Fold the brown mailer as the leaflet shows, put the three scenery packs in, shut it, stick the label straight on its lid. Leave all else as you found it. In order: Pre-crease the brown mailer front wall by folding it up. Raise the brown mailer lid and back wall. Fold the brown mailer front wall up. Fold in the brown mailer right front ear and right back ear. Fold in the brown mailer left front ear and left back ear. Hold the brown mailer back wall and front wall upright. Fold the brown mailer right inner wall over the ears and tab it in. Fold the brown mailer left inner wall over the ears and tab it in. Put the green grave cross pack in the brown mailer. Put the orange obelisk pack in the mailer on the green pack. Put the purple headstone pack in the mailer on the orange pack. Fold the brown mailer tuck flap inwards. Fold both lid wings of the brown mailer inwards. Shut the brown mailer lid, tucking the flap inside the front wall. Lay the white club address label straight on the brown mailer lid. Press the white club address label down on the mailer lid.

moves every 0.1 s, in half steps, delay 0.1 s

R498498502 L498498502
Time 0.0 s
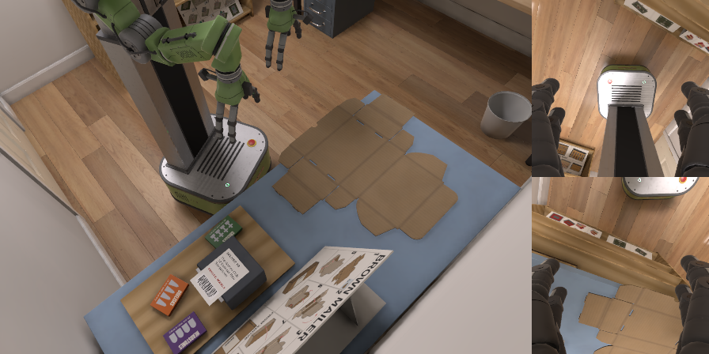C558 R466695420500600500543500590126t518426647i518574647m482574647r482426647e406659460 L497699488500600500458500409126t518574647i518426647m482426647r482574647e449653546

hold
hold
L498500500
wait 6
B503502495
B513506483
B525511466
B537515450
B546519439
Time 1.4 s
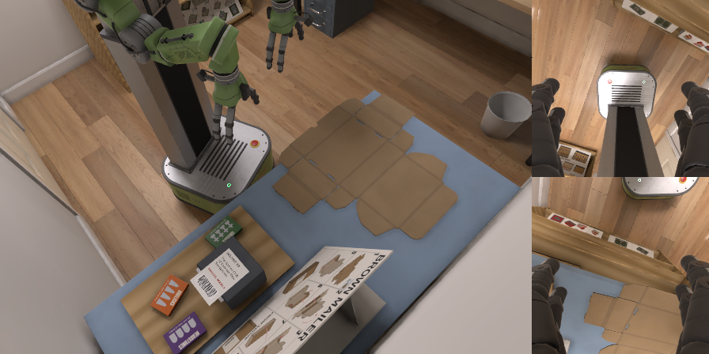C558 R465694416501600500548500588126t518426647i518574647m482574647r482426647e411659460 L501698482501600500452500412126t518574647i518426647m482426647r482574647e461653542

B553521432
B554522429
B552520431
R494500499 B546518438
B537515450
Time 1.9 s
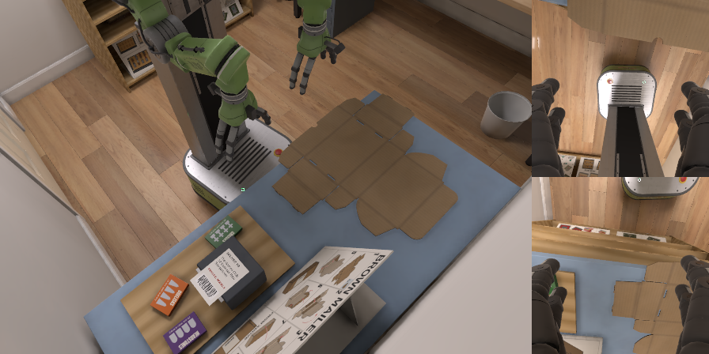C558 R470695400499600500568500573126t518426647i518574647m482574647r482426647e426659456 L521700456499600500432500427126t518574647i518426647m482426647r482574647e494653524

B525511465
B512505482
hold
hold
hold
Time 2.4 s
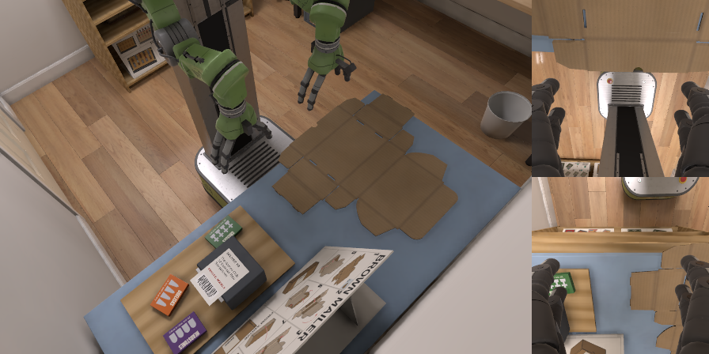C558 R468695395500600500574500567126t518426647i518574647m482574647r482426647e429659455 L524699446500600500426500433126t518574647i518426647m482426647r482574647e501653518

hold
hold
hold
hold
hold
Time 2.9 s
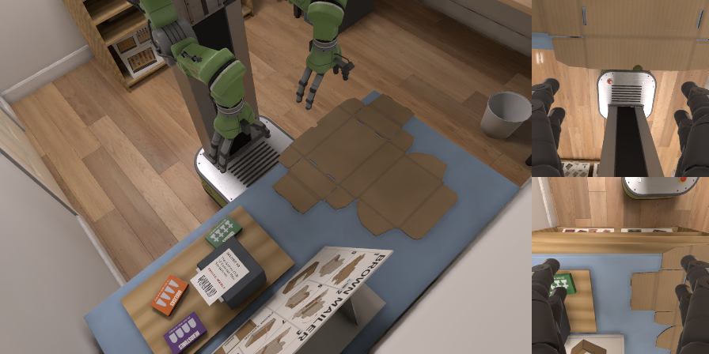C558 R468695394500600500574500567126t518426647i518574647m482574647r482426647e429659455 L524699445500600500426500433126t518574647i518426647m482426647r482574647e502653518

hold
R496500503 L498500502
R500512500e502514498 L500512500e500514498
R502528500e502530498 L500530500e500530498
R502540502e500540500 L500542502e500542500
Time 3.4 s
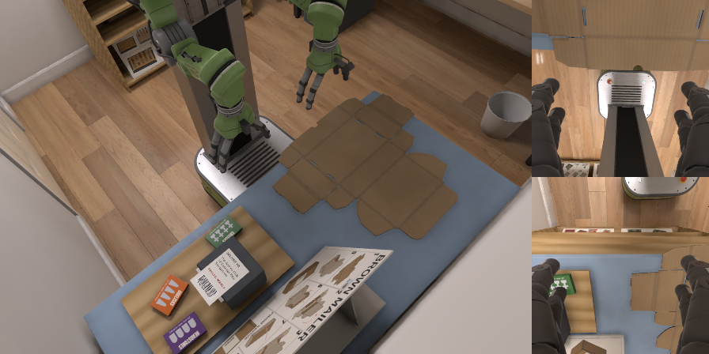C558 R468697395500600500574500567126t518426647i518574647m482574647r482426647e429662455 L523701446500600500426500433126t518574647i518426647m482426647r482574647e502656518

R500538502e500540500 L500538502e500540500
R498528502e500530500 L498526502e500530500
hold
L498502502
hold
